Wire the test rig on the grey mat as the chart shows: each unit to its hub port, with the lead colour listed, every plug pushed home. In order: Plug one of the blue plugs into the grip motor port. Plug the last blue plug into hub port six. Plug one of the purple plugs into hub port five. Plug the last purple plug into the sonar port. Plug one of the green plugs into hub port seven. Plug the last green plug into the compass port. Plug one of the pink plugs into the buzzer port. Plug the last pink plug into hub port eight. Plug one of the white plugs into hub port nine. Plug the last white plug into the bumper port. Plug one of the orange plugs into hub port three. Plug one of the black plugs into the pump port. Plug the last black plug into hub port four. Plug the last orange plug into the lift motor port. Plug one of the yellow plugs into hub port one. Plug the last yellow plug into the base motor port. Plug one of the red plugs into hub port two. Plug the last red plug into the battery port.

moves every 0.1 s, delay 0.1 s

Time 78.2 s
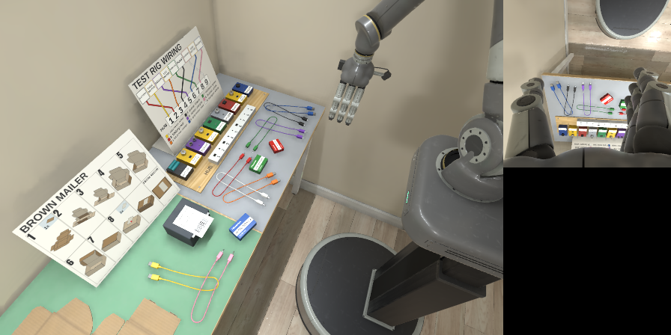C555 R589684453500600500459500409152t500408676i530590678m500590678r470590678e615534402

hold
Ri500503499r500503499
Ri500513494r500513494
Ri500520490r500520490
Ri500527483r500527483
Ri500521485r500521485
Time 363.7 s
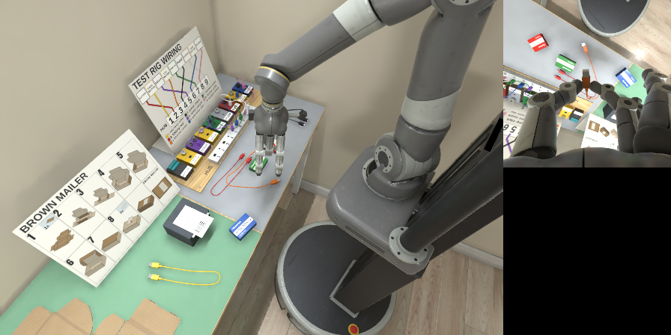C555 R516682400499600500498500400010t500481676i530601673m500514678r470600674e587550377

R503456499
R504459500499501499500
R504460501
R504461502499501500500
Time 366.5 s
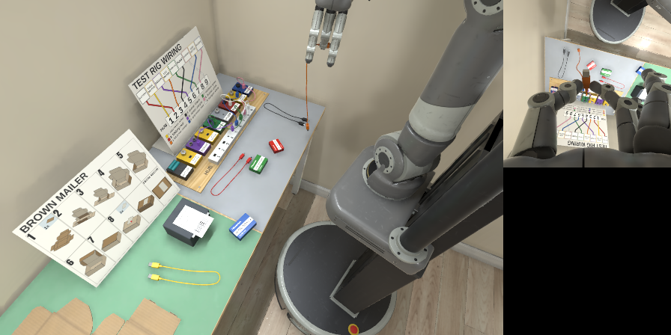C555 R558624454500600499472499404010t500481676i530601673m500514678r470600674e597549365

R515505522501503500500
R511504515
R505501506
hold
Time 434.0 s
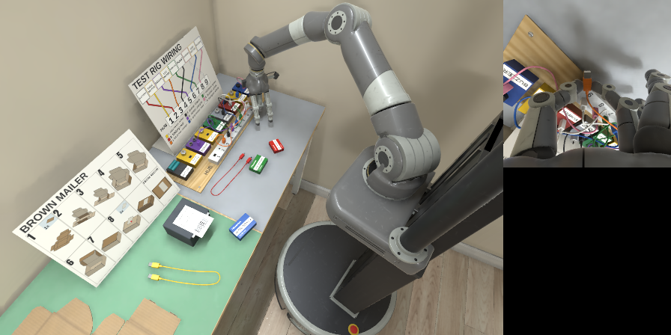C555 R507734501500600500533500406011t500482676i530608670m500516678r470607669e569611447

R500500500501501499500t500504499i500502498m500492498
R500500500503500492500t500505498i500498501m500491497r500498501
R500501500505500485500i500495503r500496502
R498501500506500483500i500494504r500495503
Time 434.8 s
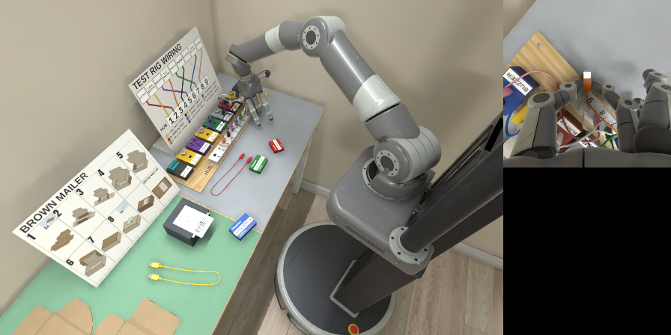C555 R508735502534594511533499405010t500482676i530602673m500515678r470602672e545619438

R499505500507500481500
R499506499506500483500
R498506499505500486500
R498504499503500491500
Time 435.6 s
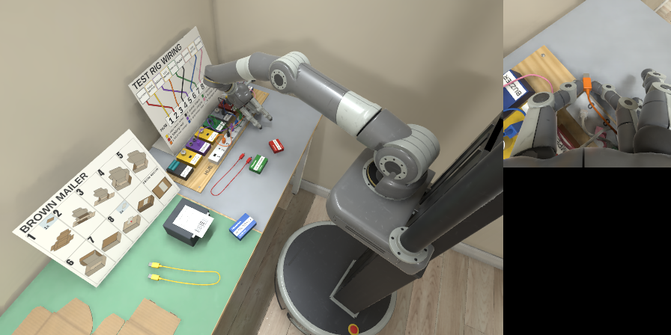C555 R508737502561577521532500405010t500482675i530601673m500515678r470601673e530637430

R504487501499500504500
R505479502497500508500
R504478501496500511500
R502485501
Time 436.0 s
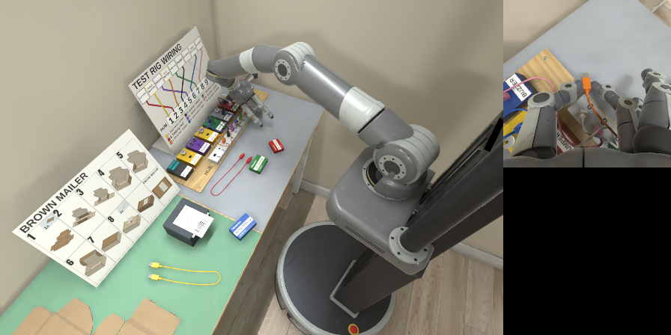C555 R509731502554582519533500406009t500482675i530601673m500515678r470601673e537623433

R501495500499500502500
hold
R500500500
R501498499499501502500t500507498i500501499m500488495r500501500
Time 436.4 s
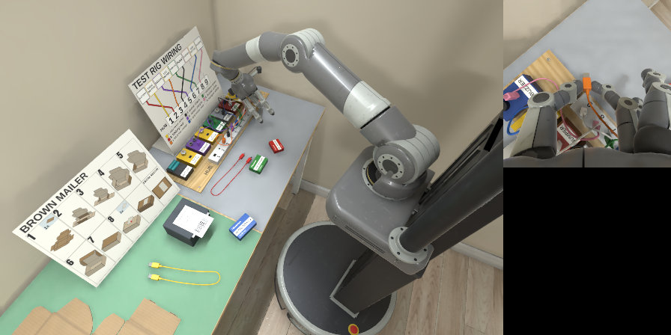C555 R509729502550585517533500406010t500482675i530601673m500515678r470601673e538621433

R504487494497500508500t500514495i500503498m500478490r500502499e521472506
R508474487495500514500t500522490i500501499m500466482r500501500e540448506
R510465478494502520500t500523489i500497502m500465480r500497502
R507465471492505523500i500495503m500465480r500495503
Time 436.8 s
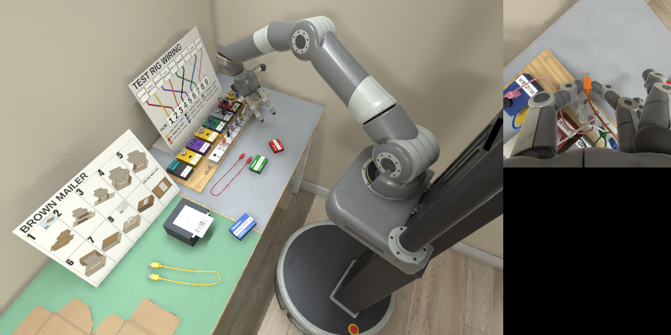C555 R511722498537592513532500405008t500483675i530602672m500515678r470603673e552602435

R497473462492510524500i500494503
R487485453492515523500r500497501
R480493447492518522500i500497501
R478496446494519522500r500498501
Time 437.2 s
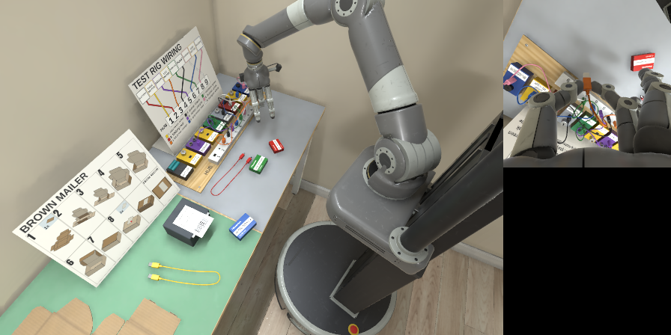C555 R508712480504600499516499401008t500483675i530596676m500515678r470597675e572585432

R478498446496520522500
R478498445497519522500
R471499451498518522500
R463499462500518521500
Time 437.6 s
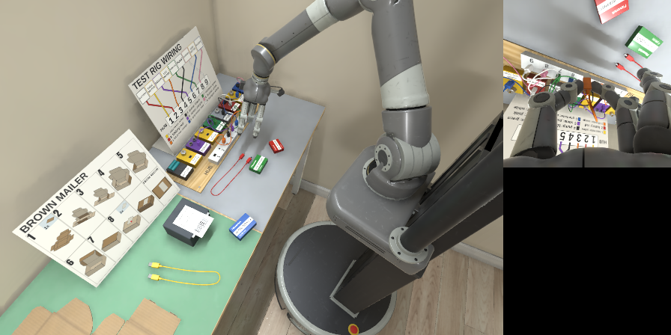C555 R497711456472596498487495401008t500483675i530595676m500515678r470596676e580575426

R456500482501516516500
R451500501501513512500
R450502512501510509500
R453505516502508507500
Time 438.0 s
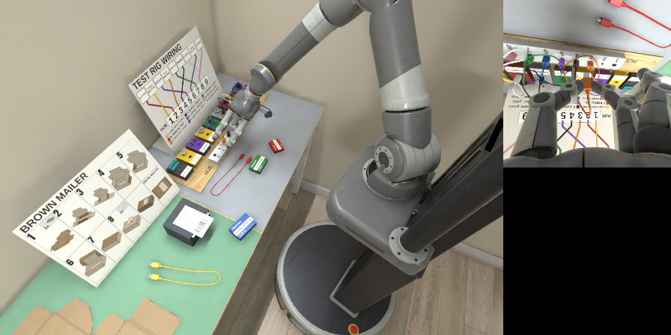C555 R477711451452587509466491406008t500483675i530595676m500515678r470596676e569576423

R462514514502506505500
R473525510501504503500
R482529508
R486527507
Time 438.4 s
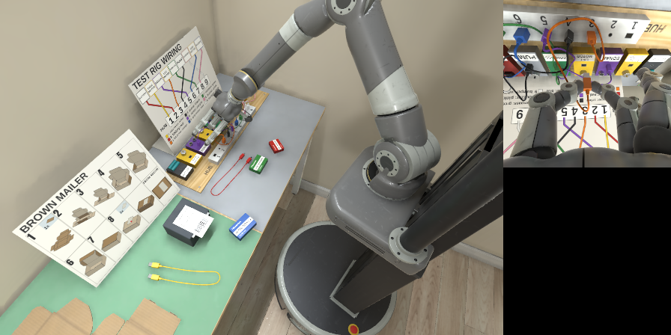C555 R462718456448585513459489409008t500483675i530595676m500515678r470596676e556585425

R487518506501500501500
R487509507
R492502505
hold
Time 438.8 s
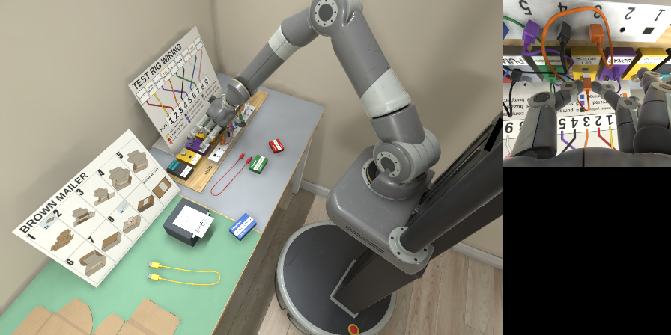C555 R456725459448584514459490409008t500483675i530595676m500515678r470596676e552591427

hold
hold
R499505500501499500500
R499510500502499499500
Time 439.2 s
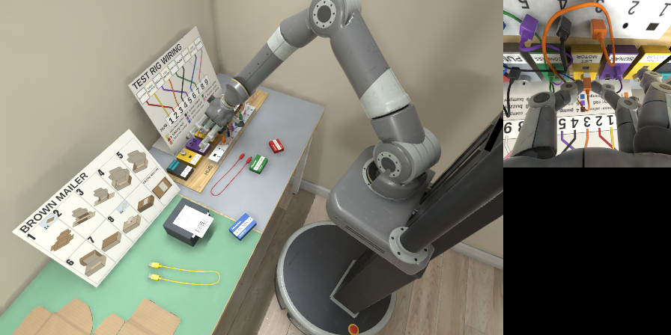C555 R456725459447584514460490409008t500483675i530595676m500515678r470596676e551591427

R499510499
R500508499
R500507500
R500506501
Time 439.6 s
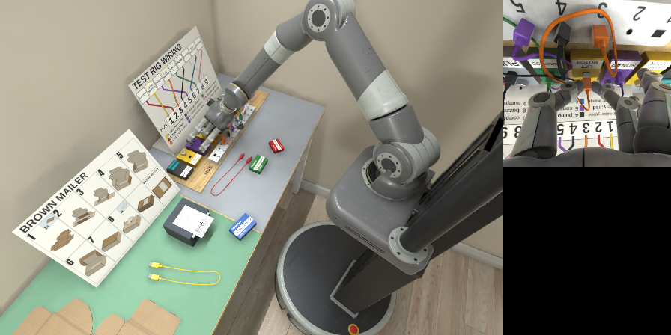C555 R456729459448584515460492409008t500483675i530595676m500515678r470596676e549594427

hold
R501502500
hold
hold
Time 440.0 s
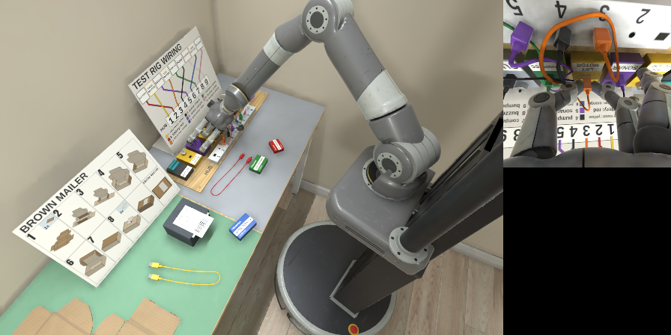C555 R456730459448584515460492409008t500483675i530595676m500515678r470596676e548594427

R501505500500499500500
R501508500
R501510500
R501511499
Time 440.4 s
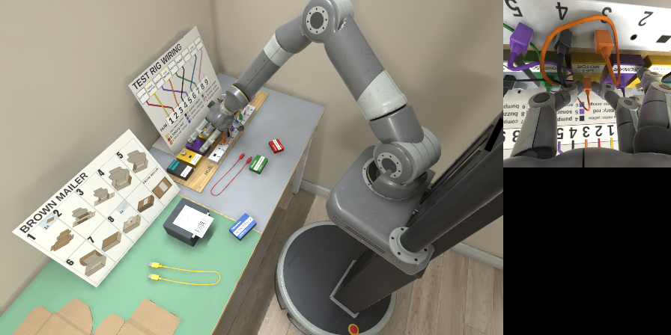C555 R456731459447584515461492408008t500483675i530595676m500515678r470596676e548595428

R501510499
hold
hold
R500509499498500496500
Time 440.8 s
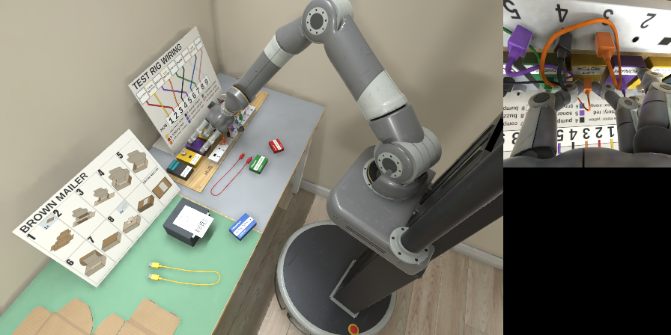C555 R456732459447583515461492408008t500484675i530596675m500515678r470596676e549596429

R500509500496500493500
R500509500495500492500
R500509499495500493500
hold
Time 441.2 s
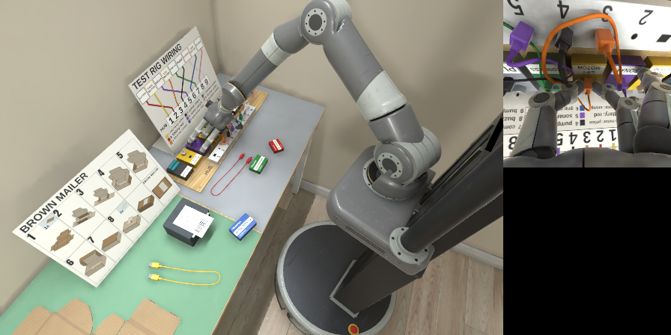C555 R455732460454588511461491408008t500484674i530595676m500515678r470596676e547597428

R502510498498500498500
hold
hold
R502505498
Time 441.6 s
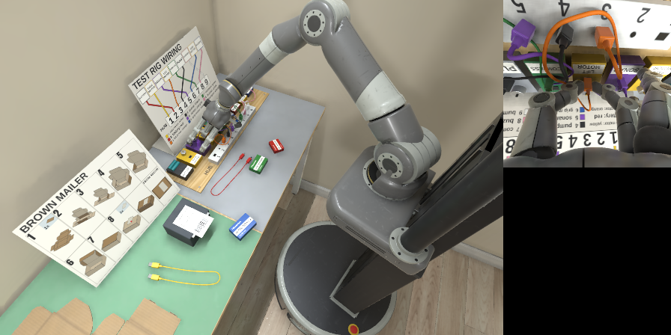C555 R455732460456589510461491409008t500484674i530595676m500515678r470596676e547597428

R502501498m500464481r500499500
R502500498t500515494i500507497m500473487r500507496
Rt500503499i500517491m500491496r500517491
Rt500495501i500524485m500504500r500521487
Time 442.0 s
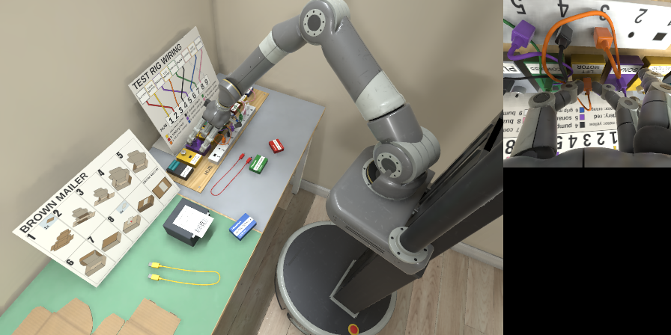C555 R455732459456590509461490409009t500483675i530603672m500515678r470603672e547597428

Rt500494501i500519487m500506500r500516489
Rt500493501i500514489m500505500r500511491
R501501500i500507494r500509492
Rt500494501m500501500
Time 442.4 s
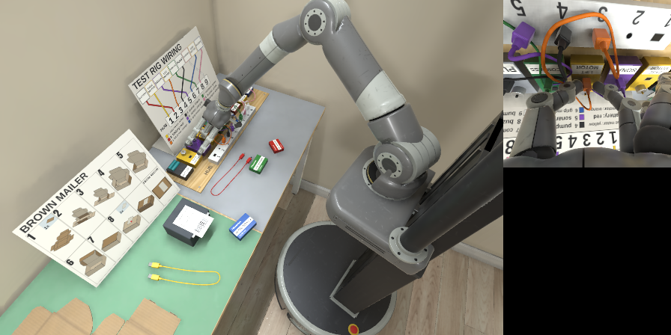C555 R456732459457590509461490409019t500479675i530624658m500521678r470621660e548597428

Rr500504497
Rt500495502m500499500
hold
Rt500495502
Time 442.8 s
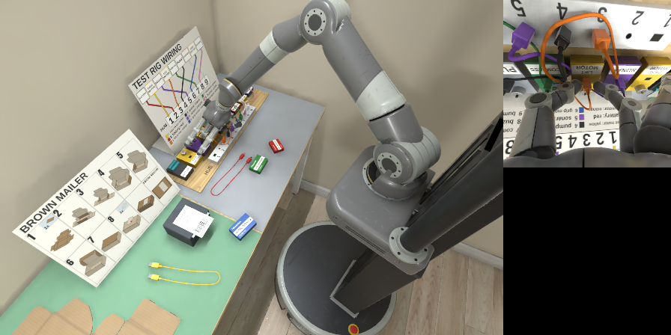C555 R456732459457590509460490409020t500478676i530625657m500520678r470625657e548597428

hold
hold
R500499501
R500496501
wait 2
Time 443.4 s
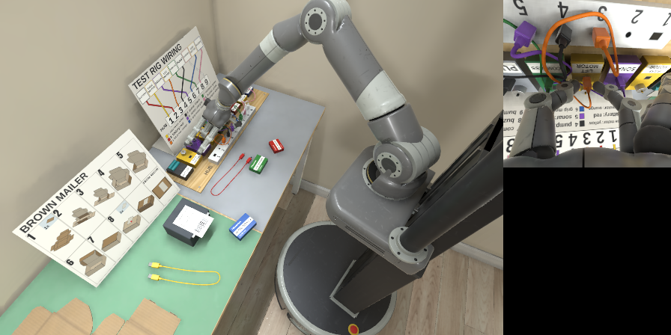C555 R456731459457590509460490409023t500474677i530625657m500520678r470625657e548596428

Rt500499500
hold
Rt500501500
hold
Rt500505500m500496500
Rt500507499m500495500
Rt500507499m500495500
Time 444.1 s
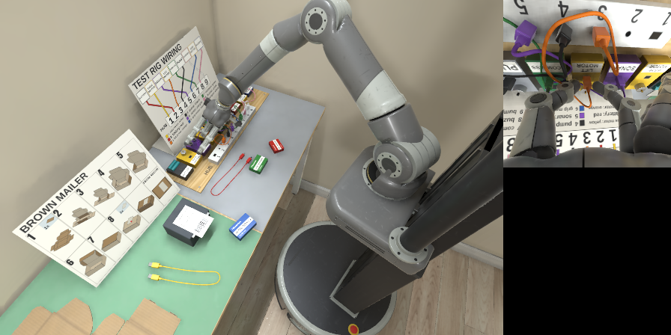C555 R456731459457590509460490409017t500478676i530625657m500518678r470625657e548596428

Rt500507500m500498500
Rt500503500m500500499
Rt500509496i500497503m500485494r500498502
Rt500517492i500493506m500472487r500495505
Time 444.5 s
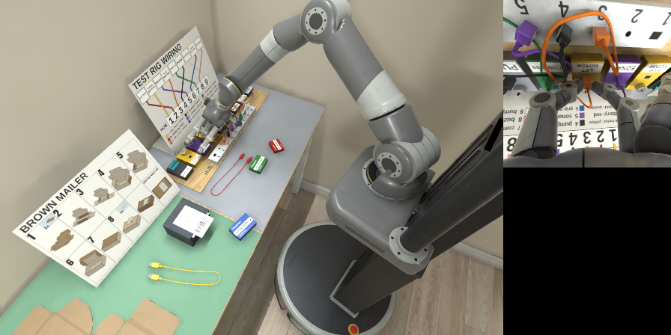C555 R456731459457590509460490409011t500482676i530624657m500517678r470625657e548596428

Rt500524488i500493506m500463480r500491508
R501502500t500523489i500492506m500464481r500491507
R501504500i500492506r500492506
R500506500i500492506r500492506
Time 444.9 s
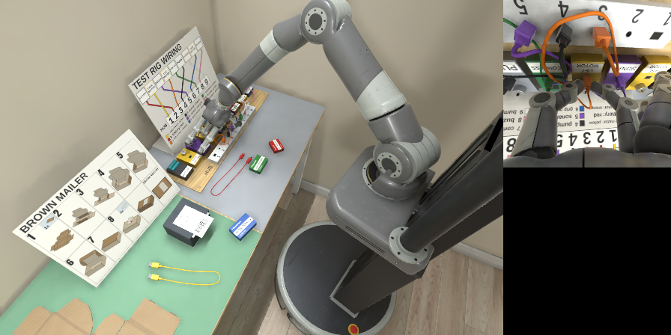C555 R456731459456590509460490409008t500483675i530615665m500515678r470614666e548596428

R500507500i500492505r500492505
R501507500i500492505r500492505
Ri500492505
Ri500492505r500494503
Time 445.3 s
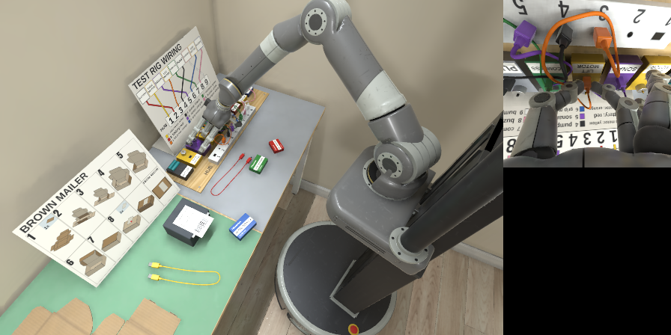C555 R456731459456589509461490409008t500484675i530605672m500515677r470605671e548597429

hold
R500506499r500495503
R500503499i500499500r500495502
R501500499t500522490m500465482
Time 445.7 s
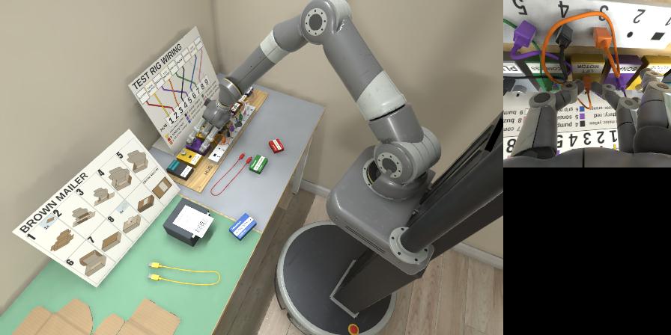C555 R456731459456590509460490409008t500484675i530599675m500515677r470599675e548597428

Rt500515493i500507496m500474488r500505497
Rt500503498i500516490m500492496r500517490
Rt500495500i500516490m500504500r500521486
Rt500494500i500516489m500506500r500516489
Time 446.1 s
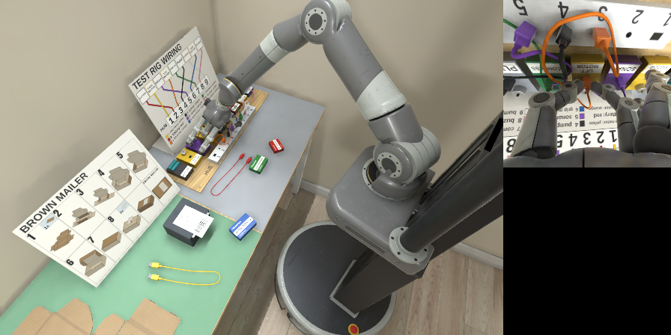C555 R456731459457590509460490409012t500481675i530612667m500516677r470612667e548596428

Rt500494501i500513490m500507501r500512491
Rt500495501m500504501r500507494
Rr500504496
Rt500497500m500499500
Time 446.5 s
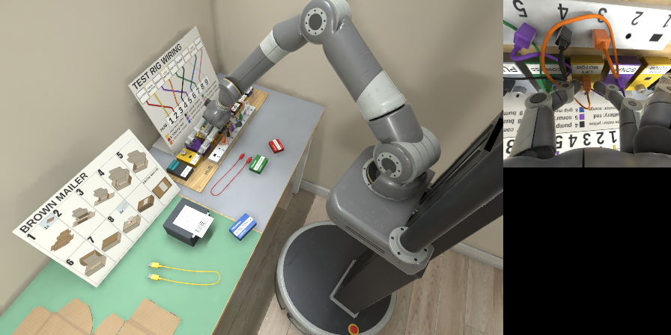C555 R456731459457590509460490409022t500476676i530624658m500522678r470623658e548596428

Rm500499500
hold
Rt500499500
hold
R500498500t500501500i500501499m500496499r500500501
R504490498t500505498i500497502m500492497r500498503
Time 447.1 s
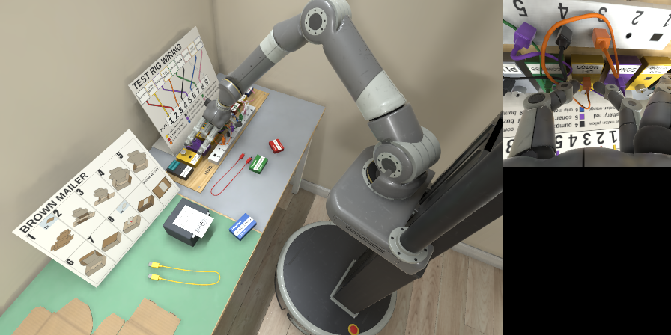C555 R456731459457590509460490409022t500475676i530624658m500520678r470625656e548596428

R508479496500500499500i500493506m500492497r500493506
R513469494499500496500t500501501i500504496m500503501r500500499e508474484
R516464490497501492500r500503497e506470477
R518461483496504488500i500508493m500506502e502468470
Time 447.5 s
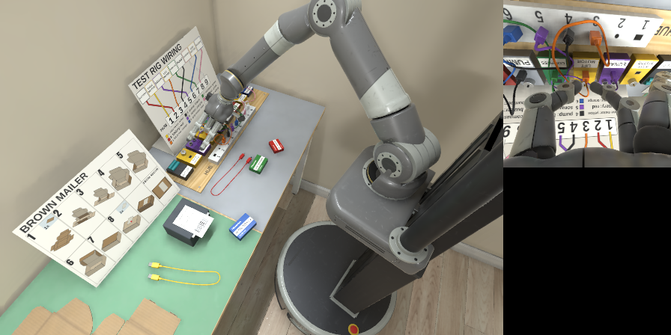C555 R461719456462592508459491409017t500478676i530620661m500518677r470623658e552585422

R519462475496508486500t500499500r500502499e498469462
R516472460496516487500
R513485445496523489500i500501499
R511492438496527490500
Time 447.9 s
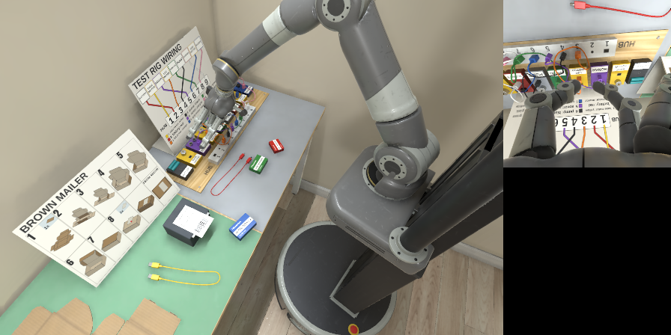C555 R469707440480598508439494421020t500477676i530625657m500520678r470625657e550573403

R511495437495528491500
R510495437494528492500
R508496437494529493500t500496500m500505500
R502497437494530494500
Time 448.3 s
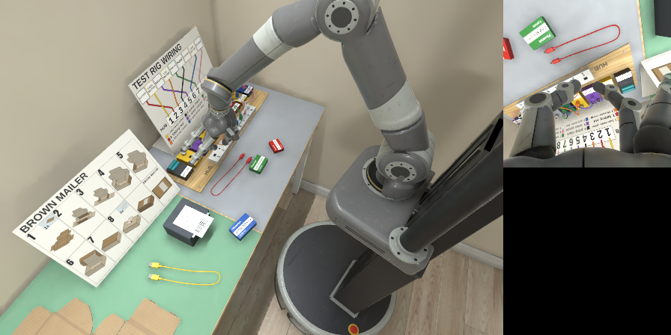C555 R474704412494600506411497455022t500476676i530625657m500522678r470625657e546567384

R496499437495531496500t500496500
R488500438496533497500
R482501440496534498500
R476503442498534499500
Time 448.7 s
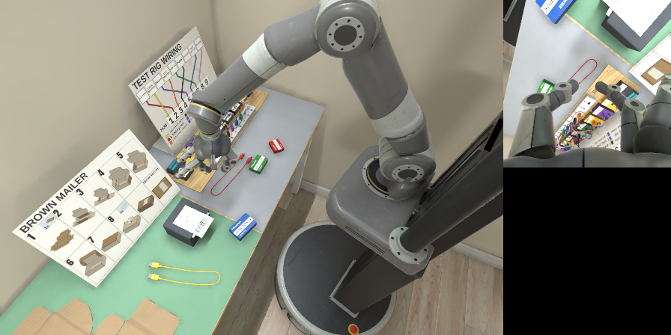C555 R470704384500600501400500505030t500472676i530625657m500525678r470625657e542568371

R472504444499535500500
R470504444499535501500
R470504445500535501500
R470504445500535500500
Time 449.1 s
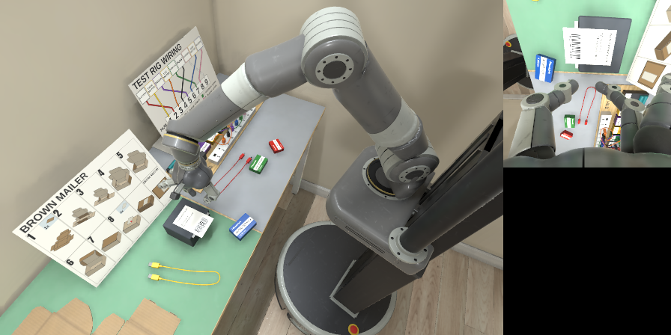C555 R458706359500600500417500556030t500472676i530625657m500525678r470625657e534574355

R469504444500535500500
R469504445500534501500
R470504445500534501500
R470504445500535501500
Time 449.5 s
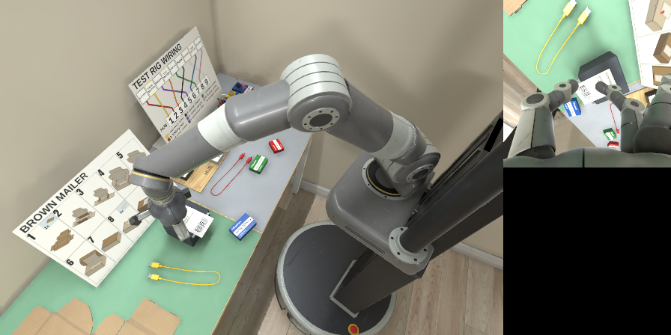C555 R444708335501600500458500591030t500472676i530625657m500525678r470625657e527585338

R470506446500534501500
R473514453500531501500
R476523462499527501500
R481531477499519501500
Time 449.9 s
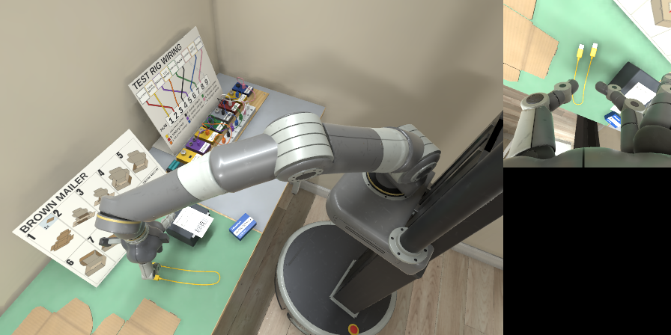C555 R432714313501600500506500600030t500472676i530625657m500525678r470625657e520603325

R486536490500512502500
R490534497500508502500
R493528499499505501500
R496516501499503501500
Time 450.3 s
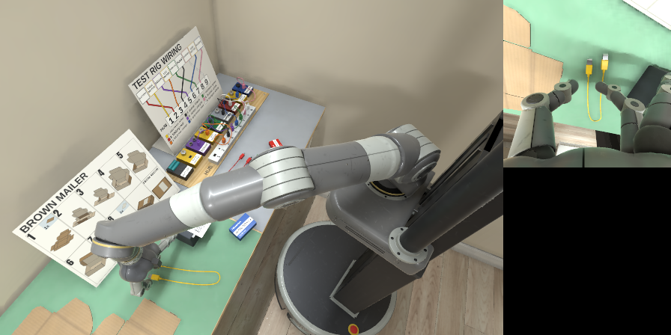C555 R428728309501600500520499598030t500472676i530625657m500525678r470625657e515616323

hold
hold
hold
hold
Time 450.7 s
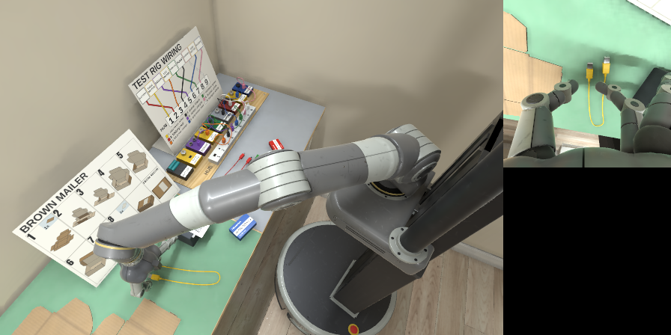C555 R427729310500600500521500598030t500472676i530625657m500525678r470625657e515617323

R500500501
hold
R500500501
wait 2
R501509500500499500500
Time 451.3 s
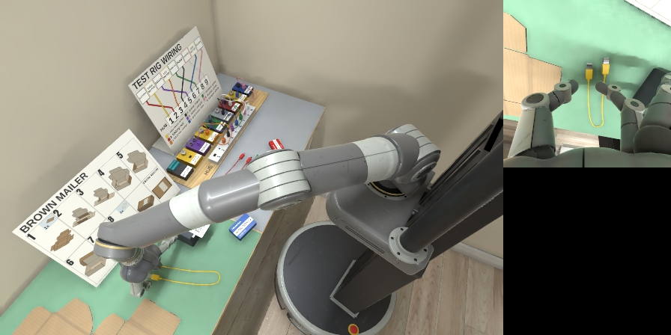C555 R427729310500600500521500598030t500472676i530625657m500525678r470625657e515617323

R502518500500498500500
R502521501
R501517501500499500500
R501513500
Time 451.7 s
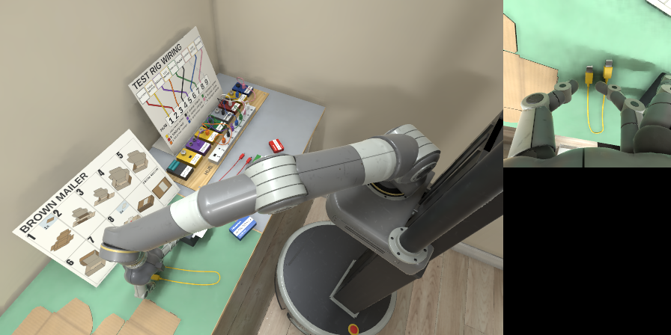C555 R428737310500600500519500598030t500472676i530625657m500525678r470625657e514621323

R500510499
Rr500502498
R500501500r500500499
Rr500502498
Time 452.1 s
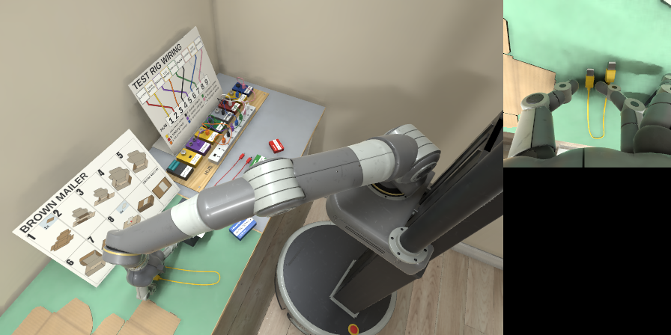C555 R428740310500600500519500598030t500472676i530625657m500525678r470624658e513623323

Rr500502498
Rr500502498
Rr500502498
R500502501
R500504501
R500505501t500504500m500496500
R500507501
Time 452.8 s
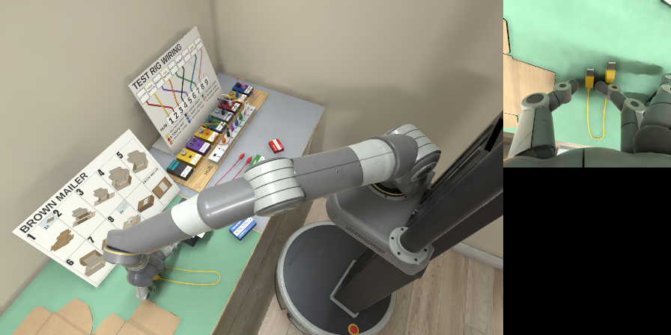C555 R428740310500600500519500598030t500472676i530625657m500525678r470622659e513623323

R500508501
Rt500505500m500495500
R501507501
Rt500505500m500499500
R501507501t500506500
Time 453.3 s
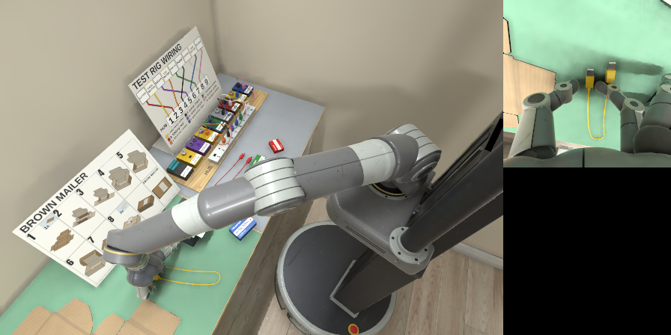C555 R428740310500600499519501598026t500474676i530625657m500523678r470622659e513623323

R501506502m500501500
Rt500506500
Rt500506499
Rt500507499
hold
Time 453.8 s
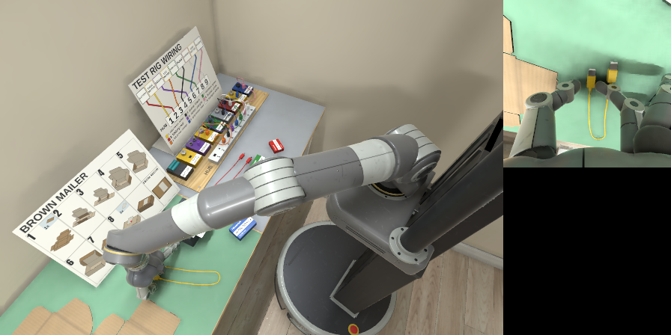C555 R427740309499600499519501598025t500476677i530625657m500525678r470622659e513623323

Rt500507499r500502498
hold
Rt500506499
Rt500506499
hold
Rt500506500
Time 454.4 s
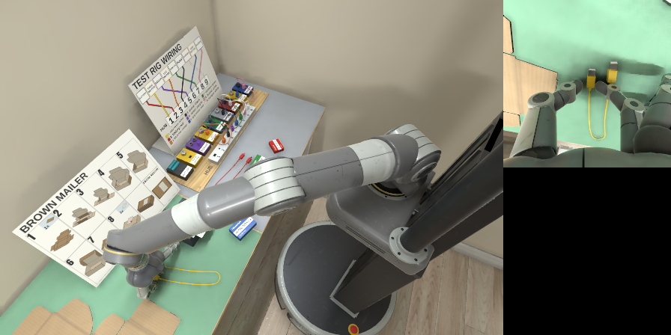C555 R427740309499600499519501598020t500481676i530625657m500525678r470621660e513623323

hold
Rt500502499i500499500m500497499
Rt500506498i500496503m500492498r500500499
Ri500493506m500491498r500496503
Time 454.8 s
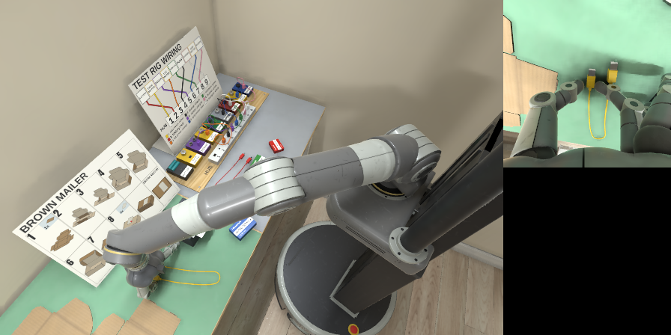C555 R427740309499600499519502598017t500482676i530623658m500522677r470620661e513623323

Rt500506498i500492506r500494504
Rt500506498i500492506r500496503
R500501501500500500500i500492506r500499501
R501503503501500499500i500492505r500501499
